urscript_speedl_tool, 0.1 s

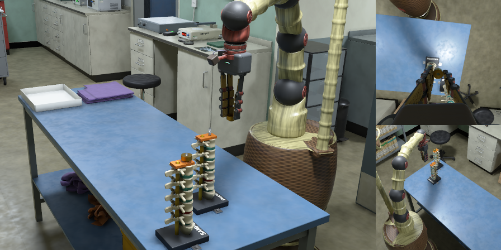R 139 429 1277, 1 100 1, 63 0 -78, 27. Base. Camera 749, 1 35 94, 100 -2 0

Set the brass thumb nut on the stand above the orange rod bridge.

speedl(in_tool([-0.090, -0.116, 0.005, 0.00, 0.00, 0.00]), a=5)
rq_move(224)
set_base([0.000, 0.000, 0.00])
